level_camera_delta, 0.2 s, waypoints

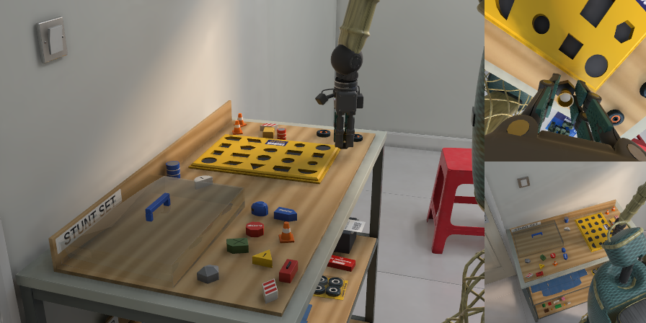R 271 643 1712, -1 100 0, 4 0 100, 29. Camera 1512, -1 38 92, 100 3 0

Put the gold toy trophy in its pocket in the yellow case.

R452486530500490500491
